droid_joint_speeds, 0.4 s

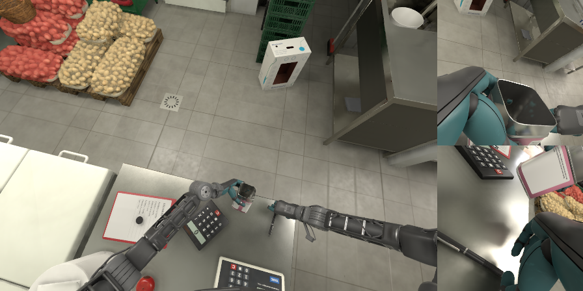R joints 21 64 -96 91 34 8 -2, 215 -291 27, 1 2 -100, 44 90 2, 14, tips 17 26 107, 17 67 107, 6 44 75, -10 40 66. L joints 0 11 -45 82 59 -45 27, 285 -124 138, -56 -72 -41, -81 36 46, 67, tips 15 -6 124, 21 -88 125, 3 -89 125, -12 -88 121. Torso joints 686. Base. Head -3 69. Camera 216 -3 964, 36 -2 -93, -5 -100 0

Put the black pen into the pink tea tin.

[-0.02, -0.22, -0.05, -0.35, -0.02, 0.14, 0.05, 0.85, 0.000, 0.000, 0.000, 0.000, 0.000, 0.000, 0.000, 0.000, 0.000, 0.000, 0.000, 0.000, 0.00, 0.00, 0.00, 0.00, 0.00, 0.00, 0.00, 0.45, 0.000, 0.000, 0.000, 0.000, 0.000, 0.000, 0.000, 0.000, 0.000, 0.000, 0.000, 0.000, 0.000, 0.000, 0.000, 0.000, 0.00, 0.00]
